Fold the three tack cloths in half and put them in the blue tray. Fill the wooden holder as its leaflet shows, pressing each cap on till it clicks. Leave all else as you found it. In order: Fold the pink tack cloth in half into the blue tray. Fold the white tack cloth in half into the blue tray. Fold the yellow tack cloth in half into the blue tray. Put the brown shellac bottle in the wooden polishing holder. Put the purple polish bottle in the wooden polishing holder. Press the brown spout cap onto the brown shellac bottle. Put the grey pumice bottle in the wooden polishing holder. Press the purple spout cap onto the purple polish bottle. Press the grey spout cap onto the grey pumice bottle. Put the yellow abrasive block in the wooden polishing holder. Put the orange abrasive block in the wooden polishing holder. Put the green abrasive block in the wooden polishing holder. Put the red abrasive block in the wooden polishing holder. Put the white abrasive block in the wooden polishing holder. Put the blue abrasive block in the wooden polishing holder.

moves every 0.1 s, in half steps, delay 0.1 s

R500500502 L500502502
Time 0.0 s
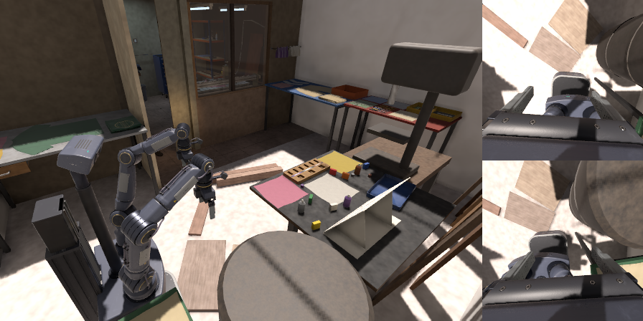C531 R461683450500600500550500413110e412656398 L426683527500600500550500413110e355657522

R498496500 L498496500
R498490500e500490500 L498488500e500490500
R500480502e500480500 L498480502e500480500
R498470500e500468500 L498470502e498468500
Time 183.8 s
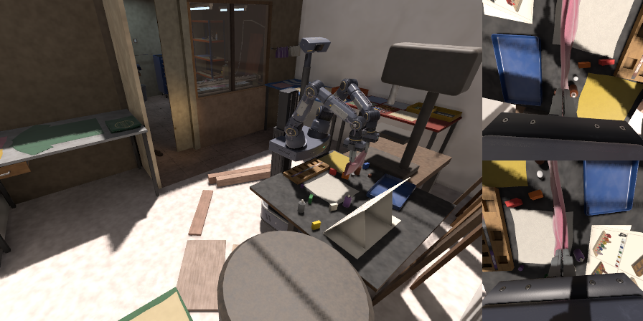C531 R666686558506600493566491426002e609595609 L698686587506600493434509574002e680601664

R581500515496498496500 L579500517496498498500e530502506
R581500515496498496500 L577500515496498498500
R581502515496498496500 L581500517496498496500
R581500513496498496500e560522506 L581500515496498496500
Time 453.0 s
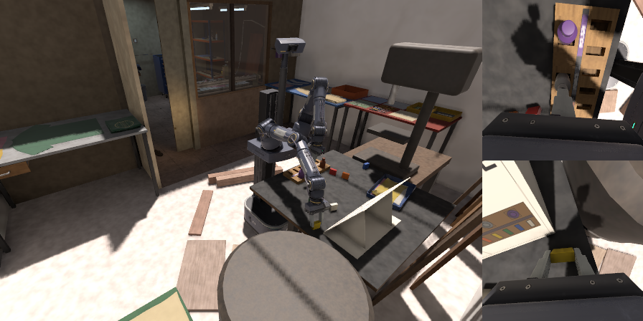C531 R596735478509597478406500465042e580657567 L622716605500600500442500582000e626597655

hold
hold
hold
hold
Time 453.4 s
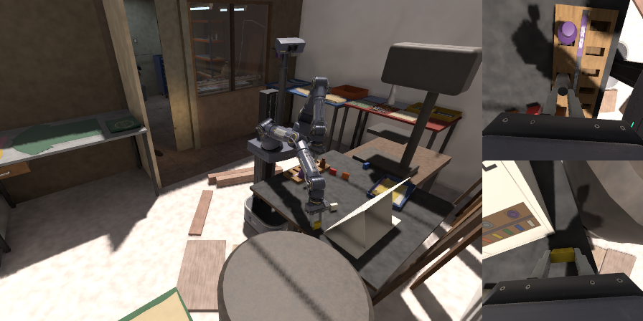C531 R596735478509597477406500465042e580657567 L622716605500600500442500582032e626597655

hold
hold
L500504502
L500512502
L500514502
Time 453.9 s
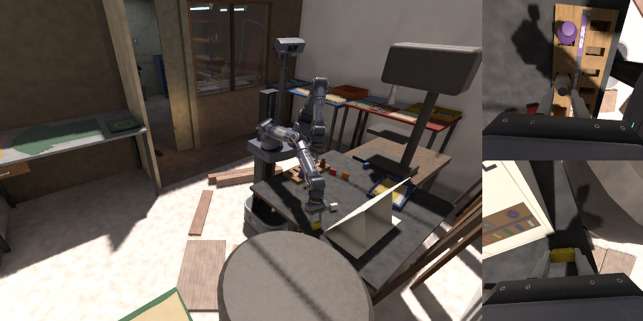C531 R596735478509597477406500465042e580657567 L622717605500600500442500582032e626597654

L500514504
L500514504
L500514502
L502508502
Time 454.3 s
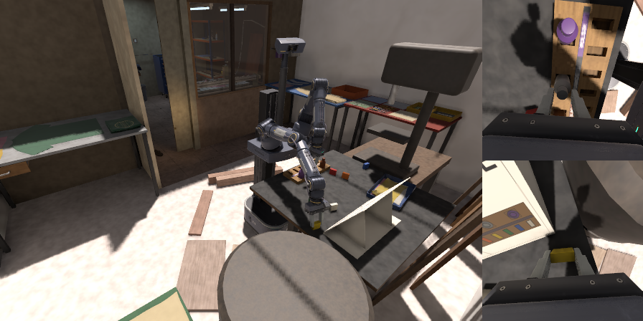C531 R596735478509597477406500465042e580657567 L622720605500600500442500581032e626598653

hold
hold
L500498502500500500468
hold
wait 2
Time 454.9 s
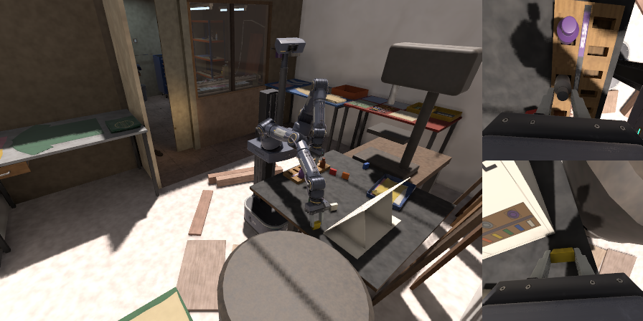C531 R596735478509597477406500465042e580657567 L622721605500600500442500581032e626599652

hold
hold
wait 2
L500496502
L500494502
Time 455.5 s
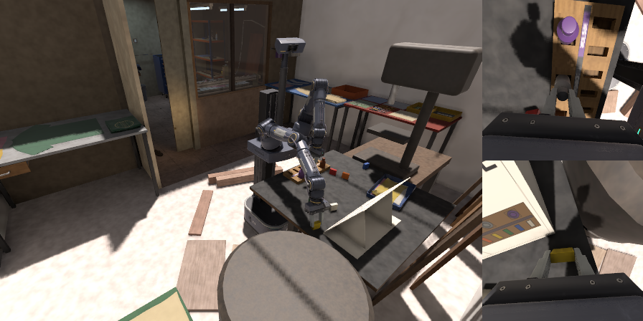C531 R596735478509597477406500465042e580657567 L622721605500600500442500581020e626599652

L500492502
L500492502
hold
hold
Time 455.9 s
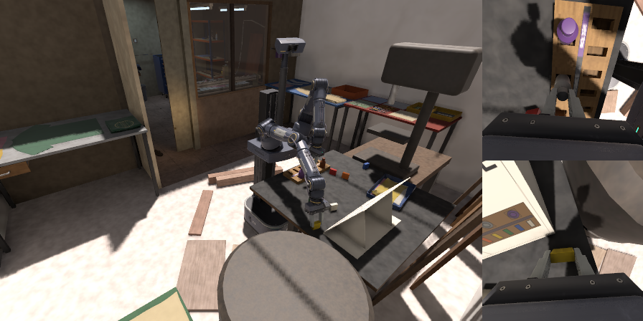C531 R596735478509597477406500465042e580657567 L622720605500600500442500581020e626598653

hold
L502502502
L502504504
L500506504
L500506502498500500516
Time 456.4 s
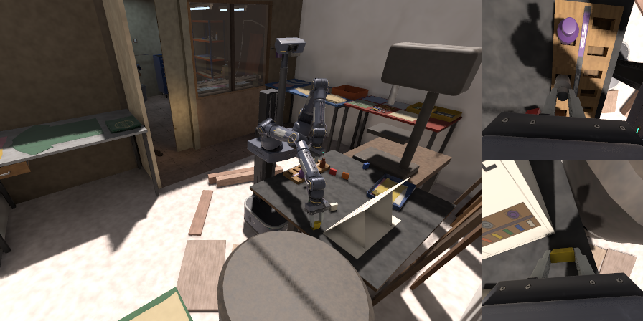C531 R596735478509597477406500465042e580657567 L623720605500600500442500581020e626599652

hold
L500500502500500500500
hold
hold
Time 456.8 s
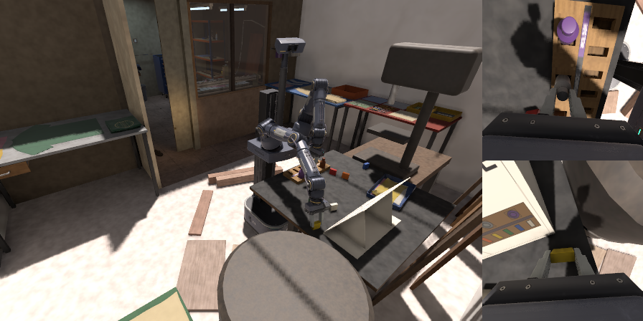C531 R596735478509597477406500465042e580657567 L622721605500600500442500581031e626599652

hold
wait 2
R500474504 L502476504
R500446504 L502454504
R502426504e503468508 L504448502
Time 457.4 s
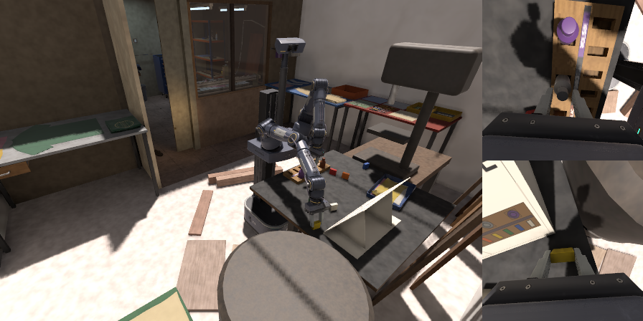C531 R596733478509597477406500465042e580653567 L623718605500600500442500582036e627597655

R502426504e503472508 L512458501500498500503
R502424504 L530476496500494500500
R502420508500498500500 L547490491500492500506
R504424526500490500500 L559498488500492500500
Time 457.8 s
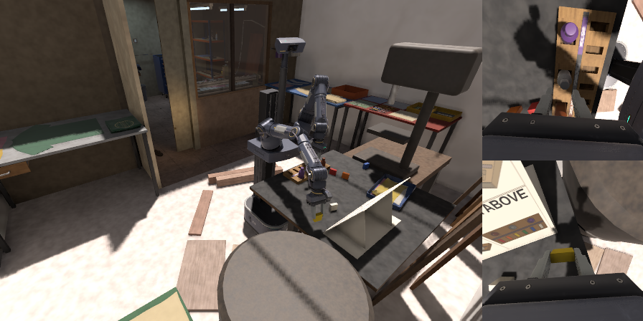C531 R596717478509597477406500465042e580646569 L626711605500600500440500580036e630595658

R507434549500482500500 L563498488500490500510
R512452573500476500500 L567498490500490500500
R513470587500472502500 L567498488500490500503
R516486597500466502500 L571500486500488500500e525512488
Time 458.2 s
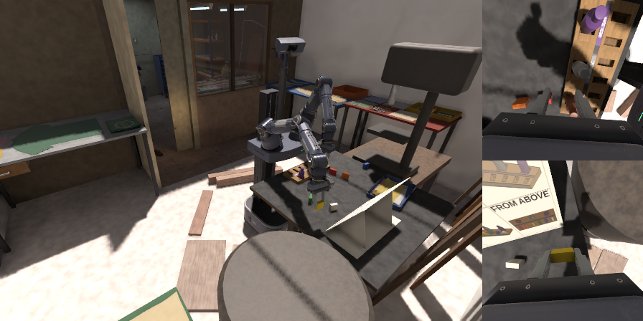C531 R598706487512597478411500455042e583632576 L638711602500600500435500576046e635596657

R516494599500466500500 L569500486500488500504
R514498601500466500500e502438558 L569500486498490500500
R516498601502464500500e499444554 L571500486498488500503
R516498603502464502500e491448552 L573500488500488498500
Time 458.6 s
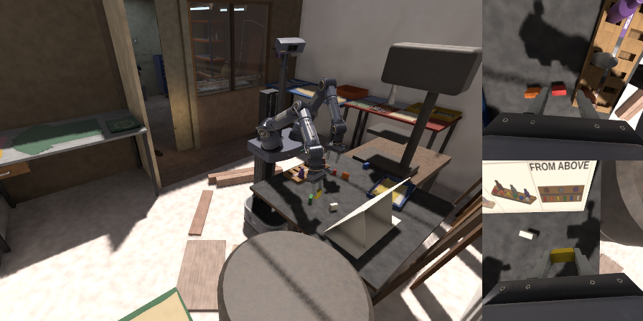C531 R601705510517597481427500432042e585613593 L655711598500600500429500570056e642599654

R516498603500464500500e483448551 L569498486500490498503
R515498607500462500500 L567502486500490500500
R515498609502462500500 L567506486500488500500
R515498609502462502500 L559522490500490500500
